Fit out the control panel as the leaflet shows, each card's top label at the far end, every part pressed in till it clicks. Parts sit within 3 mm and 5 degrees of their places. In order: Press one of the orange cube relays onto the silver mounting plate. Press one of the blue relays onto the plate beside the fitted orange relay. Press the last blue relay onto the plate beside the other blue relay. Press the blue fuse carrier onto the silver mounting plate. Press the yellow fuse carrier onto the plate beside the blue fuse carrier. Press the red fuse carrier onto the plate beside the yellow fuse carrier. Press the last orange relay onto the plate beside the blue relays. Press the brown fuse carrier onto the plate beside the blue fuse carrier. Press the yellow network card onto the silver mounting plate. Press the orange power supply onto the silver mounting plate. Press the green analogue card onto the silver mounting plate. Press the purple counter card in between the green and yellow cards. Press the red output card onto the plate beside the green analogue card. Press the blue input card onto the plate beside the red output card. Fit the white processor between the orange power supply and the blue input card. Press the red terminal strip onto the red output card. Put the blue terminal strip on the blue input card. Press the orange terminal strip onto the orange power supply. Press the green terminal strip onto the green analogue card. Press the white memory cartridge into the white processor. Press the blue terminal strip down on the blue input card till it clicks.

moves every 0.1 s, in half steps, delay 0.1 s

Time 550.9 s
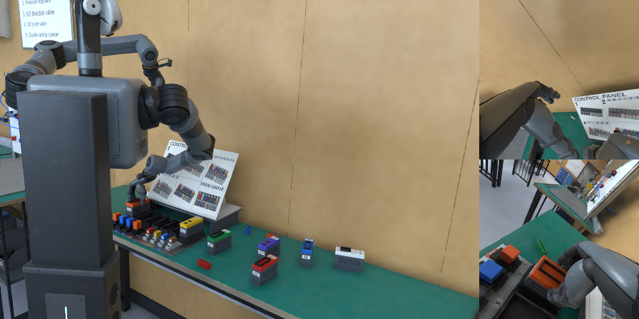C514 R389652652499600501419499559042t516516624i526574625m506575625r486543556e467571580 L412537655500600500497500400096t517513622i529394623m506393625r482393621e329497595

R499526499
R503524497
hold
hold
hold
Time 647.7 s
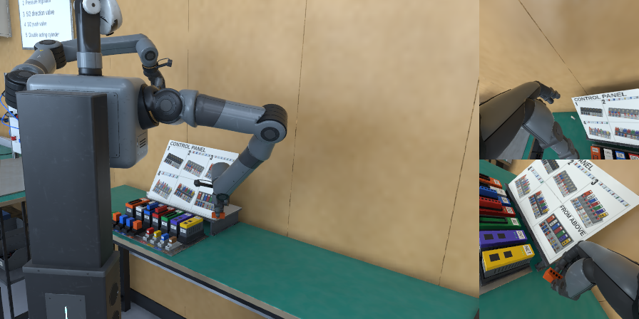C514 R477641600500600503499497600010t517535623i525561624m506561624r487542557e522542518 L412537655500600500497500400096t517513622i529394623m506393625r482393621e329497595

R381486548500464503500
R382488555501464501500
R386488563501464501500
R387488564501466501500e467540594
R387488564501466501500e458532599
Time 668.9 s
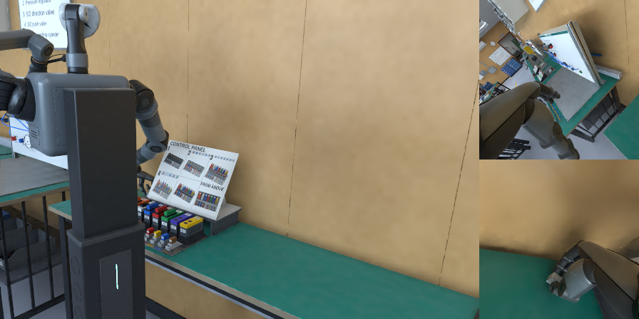C514 R383667724504600502592496538012t517530623i525559625m506558625r487540567e412582650 L281538664500600500570500428096t517513622i529394623m506393625r482393621e268497563

Rt500499500i499494500m500499500
Rt500508498i500496499m500496498
Rt502522492i499491495m500490494r500500497
R500500500t504534485i499486492m500485491
R500492498t505534484i499484492m500484491r500500497
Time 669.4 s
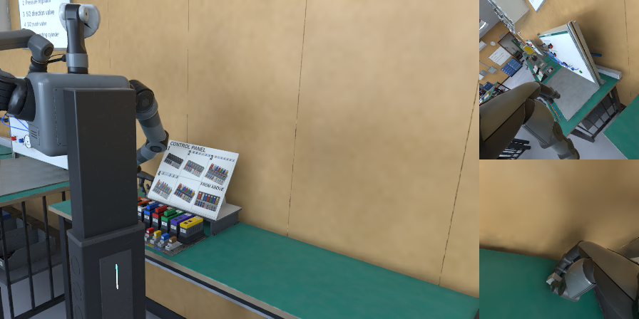C514 R383667724504600502592496538007t517532623i524556624m506555624r487541565e412582650 L281538664500600500570500428096t517513622i529394623m506393625r482393621e268497563

R498482494500498500500i499483493r500500497
R493470480500488500500r500500497
R486460461500476500500r500500497
R477454435498462502500m500483490r500500497e581484488
R469454412498450502500e585478486
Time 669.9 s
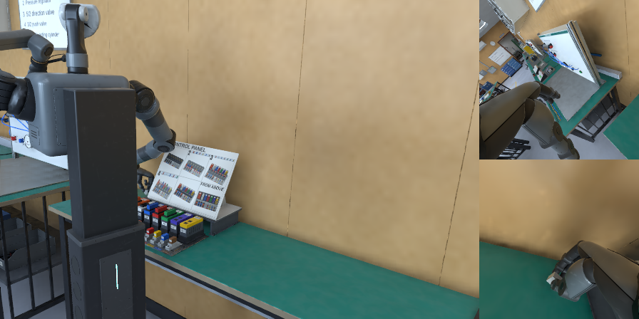C514 R381660718504600503587495549006t517534623i524556625m506555624r487541560e420581649 L281538665500600500570499428096t517513622i529394623m506393625r482393621e268497563

R461462396498440500500i499482492r500501497e579474484
R458466388496434500500
R458470388496434502500
R462470388498434502500r500501499
R474470392498434502500e552456497
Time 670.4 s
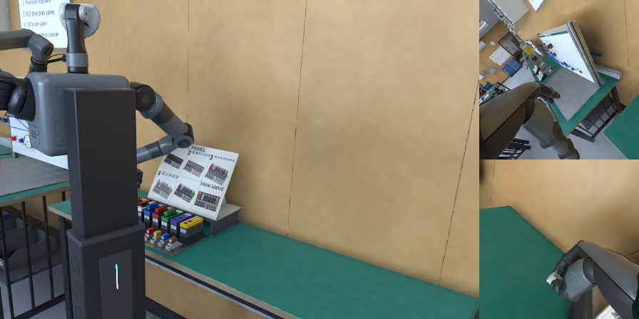C514 R370649687502600503541496591006t517534623i524556625m506555624r487542557e443573645 L281538664500600500570500428096t517513622i529394623m506393625r482393621e268497563

R485468395498432502500
R501470402498432502500
R517470407498434502500
R539470414498434502500
R556468421500434502500e546368504
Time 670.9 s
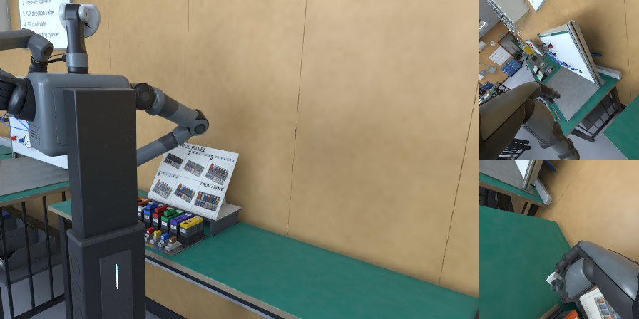C514 R370642664499600503487496599006t517534623i524556625m506555624r486542556e455559644 L281537664500600500570500428096t517513622i529394623m506393625r482393621e268497563

R572470426500434502500
R584476430500434502500
R590488433498436500500
R587502436498440500500
R575520452498452500500
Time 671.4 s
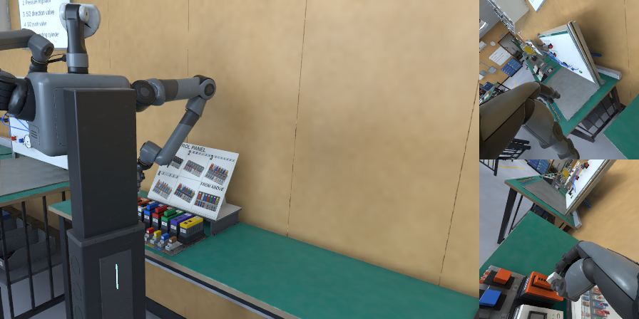C514 R392636644496600505429494570006t517534623i524556625m506555624r486542556e459518646 L281537664500600500570500428096t517513622i529394623m506393625r482393621e268497563

R556530467498466498500
R533530484498482498500
R514522493498492500500
R504512498
hold
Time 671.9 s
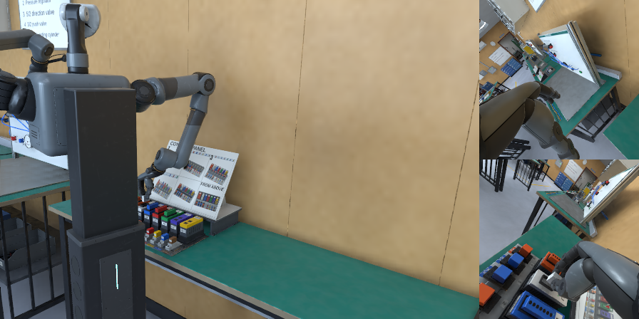C514 R400642639496600503418495557006t517534623i524556625m506555624r486542556e460519645 L282537665500600500570500428096t517513622i529394623m506393625r482393621e268497563

R500500500
hold
hold
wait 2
R496502498502494502500
R494504496506486504500
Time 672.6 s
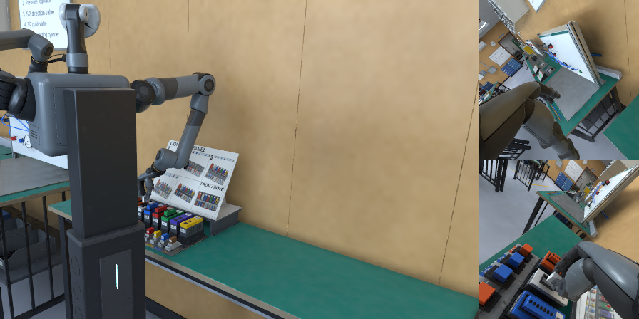C514 R400642639496600503418495558006t517534623i524556625m506555624r486542556e460519645 L281537664500600500570500428096t517513622i529394623m506393625r482393621e268497563

R494508496506486504500
R496512498504492504500
R498516500
R498520500
R500524500
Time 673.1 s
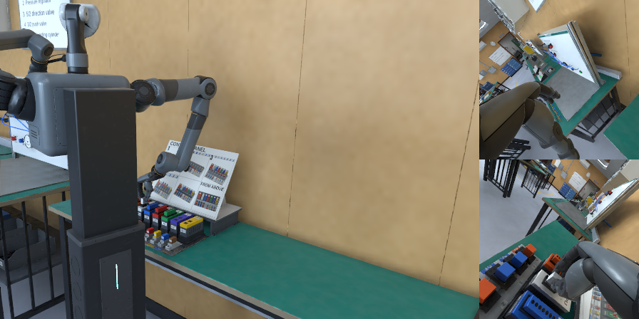C514 R399645639492600506414490550006t517534623i524556625m506555624r486542556e462523644 L281537664500600500570500428096t517513622i529394623m506393625r482393621e268497563

R500528500
R502526500
hold
hold
hold
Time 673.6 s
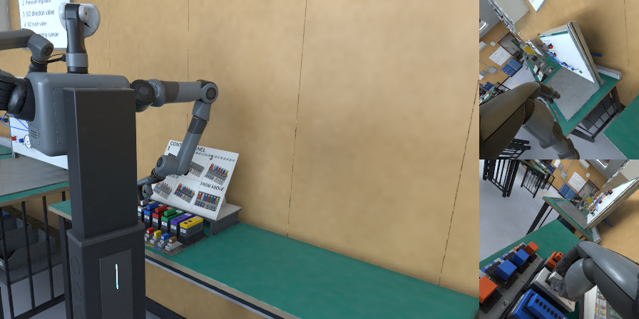C514 R398648639492599507414490550005t517534622i524556624m506555624r486542556e463527643 L281537664500600500570500428096t517513622i529394623m506393625r482393621e268497563

hold
R502504500
R502496500
R502496500
hold
hold
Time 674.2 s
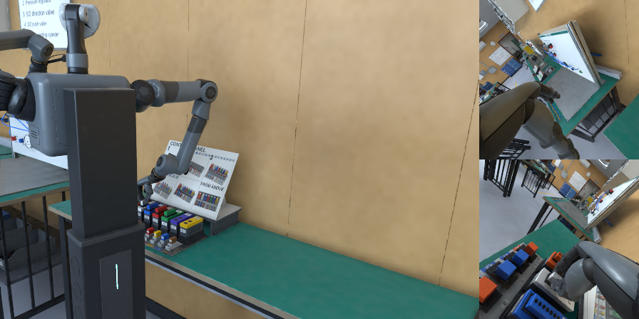C514 R398647639493600506414491550006t517534622i524556625m506555624r486542556e463526643 L281538665500600500570500428096t517513622i529394623m506393625r482393621e268497563

R500502500t503525490i499487494m500487493
R500504500t501509497i500495498m500495498
R502504500t500499500i500501500m500501500
Rt500499500i500501500m500501500
R502500500t500498500i500502500m500502500
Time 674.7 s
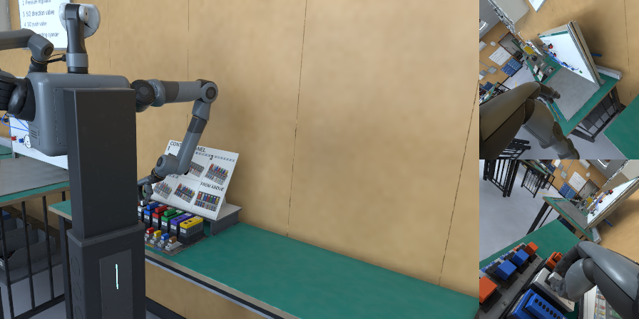C514 R398647639492599507414490550008t517532623i524557625m506556625r486542556e463526643 L281537664500600500570500428096t517513622i529394623m506393625r482393621e268497563

R500492500t500498500i500502500m500502500
R500480500t500495500i501507500m500507500r500499502
R500470500t500494501i501508500m500509500r500499505
R500466500t500496501r500499505
R500468500t500499501i500502500r500499506
